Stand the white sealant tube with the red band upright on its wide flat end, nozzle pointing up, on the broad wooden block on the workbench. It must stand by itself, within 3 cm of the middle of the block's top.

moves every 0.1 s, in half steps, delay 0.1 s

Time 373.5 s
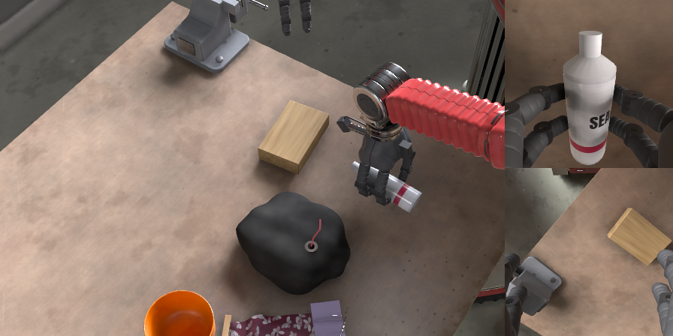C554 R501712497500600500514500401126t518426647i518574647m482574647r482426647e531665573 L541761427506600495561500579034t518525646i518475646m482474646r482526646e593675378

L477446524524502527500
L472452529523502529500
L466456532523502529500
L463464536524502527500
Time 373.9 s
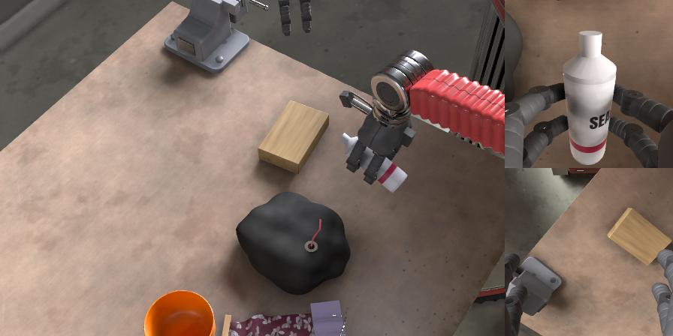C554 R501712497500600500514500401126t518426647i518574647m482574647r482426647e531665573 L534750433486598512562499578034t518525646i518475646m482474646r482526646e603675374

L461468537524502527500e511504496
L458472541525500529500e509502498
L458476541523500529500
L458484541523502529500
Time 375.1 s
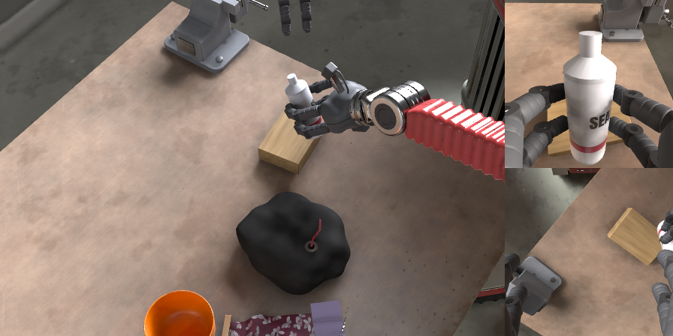C554 R501712497500600500514500401126t518426647i518574647m482574647r482426647e531664573 L505742458437554556566499575034t518525646i518475646m482474646r482526646e602685374

L487510516520502522500
L490510512518500522500
L494510509517500519500
L497514506515500519500
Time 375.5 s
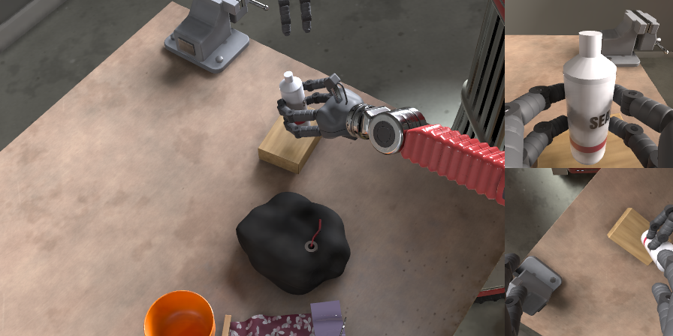C554 R501712497500600500514500401126t518426647i518574647m482574647r482426647e531664573 L502745462430535563567499575034t518525646i518475646m482474646r482526646e603699374

L497512504513502517500
L498514502510500512500
L500510500506500509500
hold
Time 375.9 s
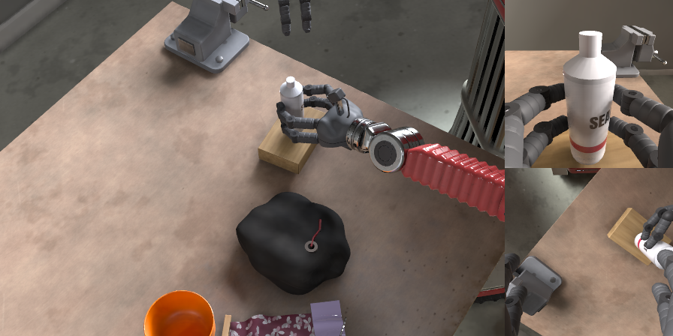C554 R501712497500600500514500401126t518426647i518574647m482574647r482426647e531664573 L501748463428522565567500574034t518525646i518475646m482474646r482526646e607712376

hold
hold
hold
L502500500
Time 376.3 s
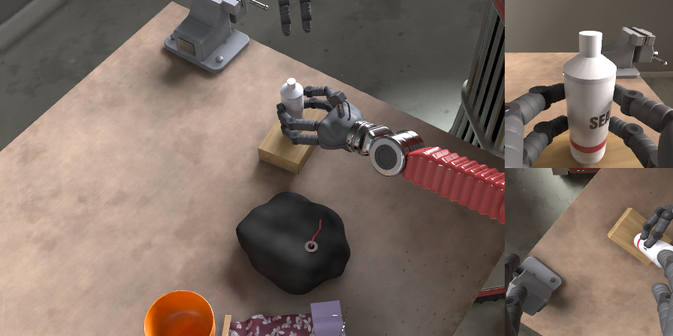C554 R501712497500600500514500401126t518426647i518574647m482574647r482426647e531664573 L501748463427520566567500574034t518525646i518475646m482474646r482526646e608714377

L502504500
L502506500
L500506500
L500504500
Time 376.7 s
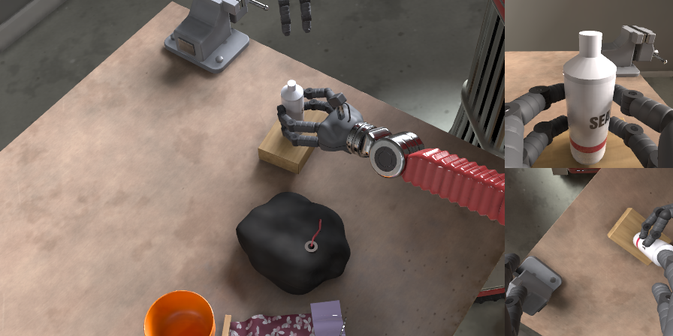C554 R501712497500600500514500401126t518426647i518574647m482574647r482426647e531664573 L501750463427521566567500574034t518525646i518475646m482474646r482526646e608715377

L502504500
L502504500
L502504500
L502506500
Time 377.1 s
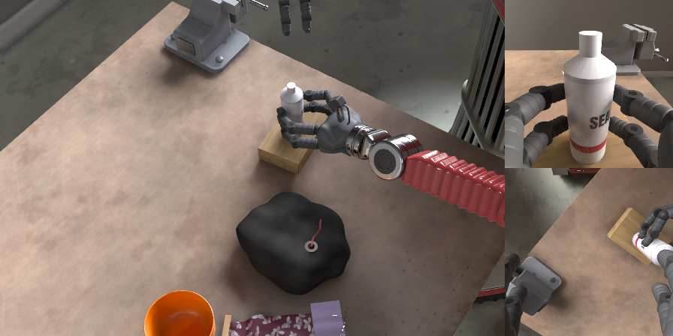C554 R501712497500600500514500401126t518426647i518574647m482574647r482426647e531664573 L501751463427520566567500574034t519525646i518475646m482474646r482526646e608716378

L502496500
hold
hold
hold
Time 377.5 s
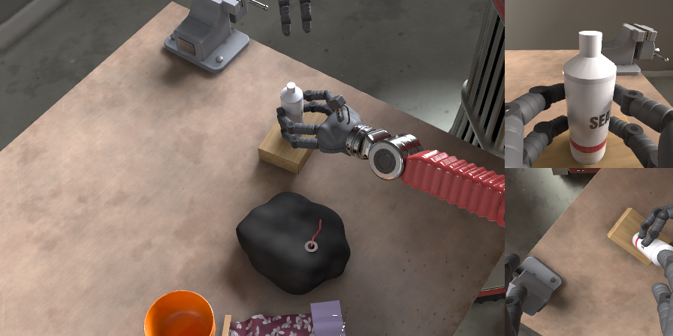C554 R501712497500600500514500401126t518426647i518574647m482574647r482426647e531664573 L501751463427521566567500574034t519525646i518475646m482474646r482526646e608716378

hold
hold
Lt500490497i500515496m500515496r500485496
Lt500498499i500504499m500504499r500496499
Lt500501500i500499500m500499500r500501500
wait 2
Lt500501500i500499500m500499500r500501500
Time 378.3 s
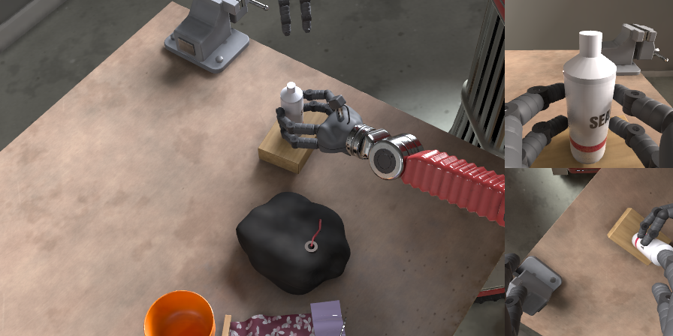C554 R501712497500600500514500401126t518426647i518574647m482574647r482426647e531664573 L501751463427521566567500574038t519527646i518473647m482472647r482528646e608716378

Lt500503500i500497500m500497500r500503500
Lt500508500i500492500m500493500r500508500
Li500494500m500494500r500506500
Lt500504500m500497500r500503500
Lm500499500
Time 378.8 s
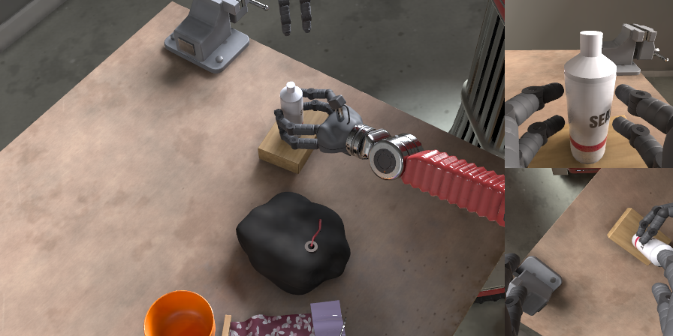C554 R501712497500600500514500401126t518426647i518574647m482574647r482426647e531664573 L501751463427521566567500574051t519534646i518467647m482467647r482534646e608716378

hold
L507496495t500503500i500497500m500497500r500503500
L521492484t500506500i500493500m500494500r500506500
L536484470t500509500i500490500m500491500r500509500
L549474456t500508500i500491500m500491500r500509500
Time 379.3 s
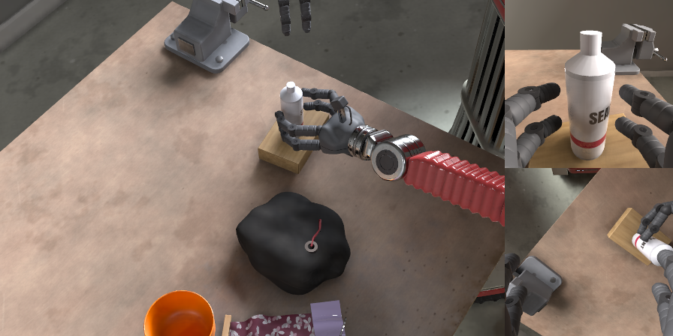C554 R501712497500600500514500401126t518426647i518574647m482574647r482426647e531664573 L503751461427521566567500574058t519537646i518463647m482463647r482537646e609715377

L556462451
L556452451
L548450460
L536458472
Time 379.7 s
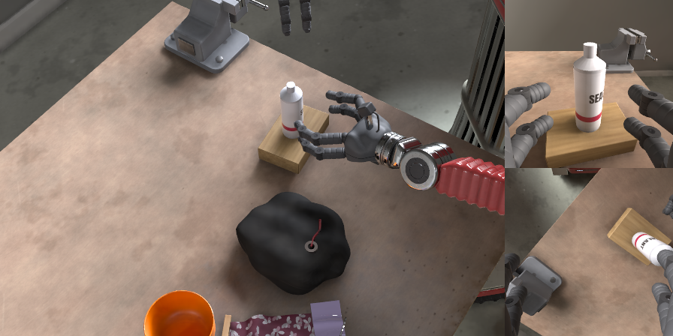C554 R501712497500600500514500401126t518426647i518574647m482574647r482426647e531664573 L513743451427521565567500574074t519545646i518455647m482455647r482545646e621704371

L524470482
L512484492
hold
hold
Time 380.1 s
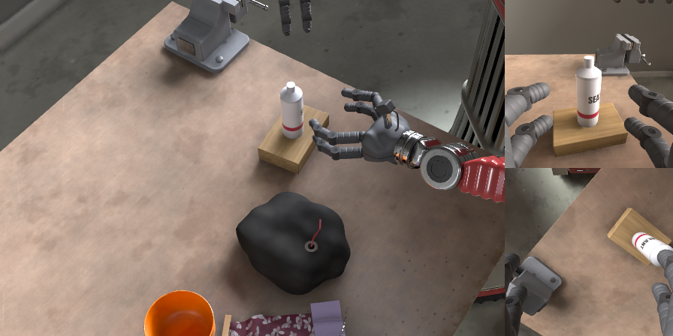C554 R501712497500600500514500401126t518426647i518574647m482574647r482426647e531664573 L519737447427521565567500574074t519545646i518455647m482455647r482545646e627696369

hold
hold
hold
hold
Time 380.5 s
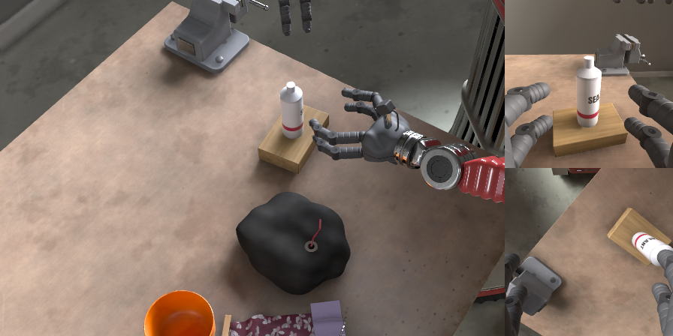C554 R501712497500600500514500401126t518426647i518574647m482574647r482426647e531664573 L519737447427520566567500574074t519545646i518455647m482455647r482545646e627696369

hold
hold
hold
hold
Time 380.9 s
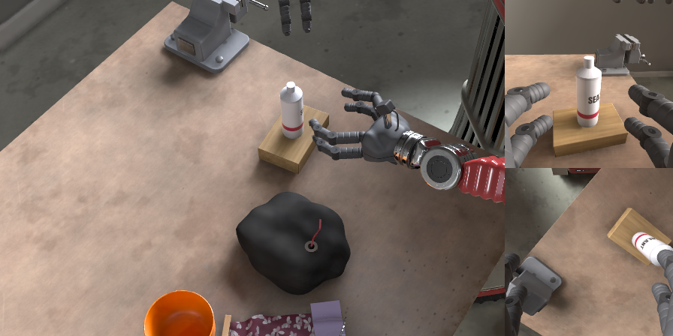C554 R501712497500600500514500401126t518426647i518574647m482574647r482426647e531664573 L519737447427520566567500574074t519545646i518455647m482455647r482545646e627696369

done
